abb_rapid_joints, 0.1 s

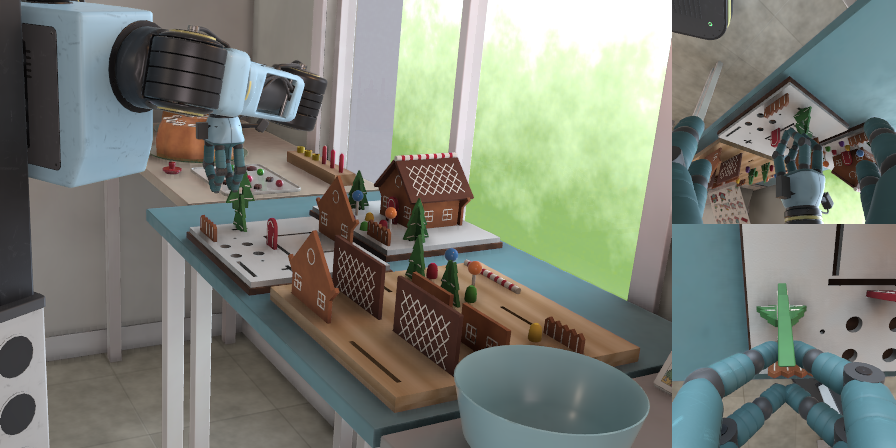R joints 77 2 -82 69 -106 95 5, 492 38 936, 0 -4 -100, -50 -87 4, 1, tips 19 -9 131, 19 9 131, -19 6 130, -19 -4 130. L joints 116 83 -111 124 -66 66 51, 414 220 1056, 15 -51 -85, 97 25 2, 112, tips 19 66 131, 19 -66 131, -19 -66 131, -19 66 131. Torso joints 721. Base. Camera -769 -978 1352, 82 49 -29, 53 -85 6
T_ROB_R: MoveAbsJ [77.0,2.5,-81.6,69.2,-105.8,94.6,5.3], vmax, fine, tool0;
T_ROB_R: g_MoveTo 1.5;
T_ROB_R: Set_thumb [18.6,-8.9,130.6];
T_ROB_R: Set_index [18.6,8.8,131.2];
T_ROB_R: Set_middle [-18.6,6.4,130.3];
T_ROB_R: Set_ring [-18.6,-4.5,130.3];
T_ROB_L: MoveAbsJ [116.4,83.3,-110.6,123.9,-66.1,66.2,51.0], vmax, fine, tool0;
T_ROB_L: g_MoveTo 111.7;
T_ROB_L: Set_thumb [18.6,66.1,131.0];
T_ROB_L: Set_index [18.6,-66.1,131.0];
T_ROB_L: Set_middle [-18.6,-66.1,131.0];
T_ROB_L: Set_ring [-18.6,66.1,131.0];
Set_torso [720.6];
Set_base [0.0,0.0,0.0];

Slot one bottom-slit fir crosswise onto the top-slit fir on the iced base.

T_ROB_R: MoveAbsJ [76.4,2.5,-82.1,69.2,-106.2,93.9,5.4], vmax, fine, tool0;
T_ROB_R: g_MoveTo 0.0;
T_ROB_R: Set_thumb [18.6,1.5,125.8];
T_ROB_R: Set_index [18.6,-9.1,122.2];
T_ROB_R: Set_middle [-18.6,-7.7,122.8];
T_ROB_R: Set_ring [-18.6,10.4,122.8];
Set_base [0.1,0.1,0.0];
